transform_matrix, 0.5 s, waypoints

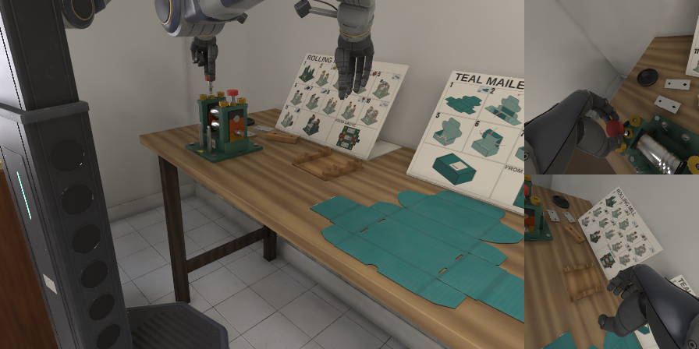R 375 -374 247, 0 0 -100, 94 35 0, 44, tips 15 17 124, 22 76 126, 4 76 126, -13 76 121, -27 78 109. L 439 97 225, 0 0 -100, -65 -76 0, 23, tips 15 -27 124, 24 -64 126, 6 -66 125, -10 -42 56, -22 -42 51. Base. Camera -405 -717 411, 74 54 -41, 59 -81 0
right matrix: -0.349 0.937 0.002 0.375 0.937 0.349 -0.001 -0.374 -0.002 0.001 -1.000 0.247; gripper: 0.044; thumb: 0.015 0.017 0.124; index: 0.022 0.076 0.126; middle: 0.004 0.076 0.126; ring: -0.013 0.076 0.121; little: -0.027 0.078 0.109
left matrix: 0.757 -0.653 -0.001 0.439 -0.653 -0.757 -0.002 0.097 0.001 0.002 -1.000 0.225; gripper: 0.023; thumb: 0.015 -0.027 0.124; index: 0.024 -0.064 0.126; middle: 0.006 -0.066 0.125; ring: -0.010 -0.042 0.056; little: -0.022 -0.042 0.051
base: 0.000 0.000 0.000

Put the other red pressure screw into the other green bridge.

right matrix: -0.350 0.937 0.001 0.375 0.937 0.350 -0.001 -0.374 -0.001 0.001 -1.000 0.247; index: 0.021 0.077 0.126
left matrix: 0.763 -0.646 0.006 0.440 -0.646 -0.763 0.002 0.097 0.003 -0.005 -1.000 0.214; gripper: 0.008; thumb: 0.017 -0.044 0.119; index: 0.022 -0.055 0.123; middle: 0.006 -0.059 0.122; ring: -0.011 -0.042 0.056; little: -0.021 -0.041 0.051
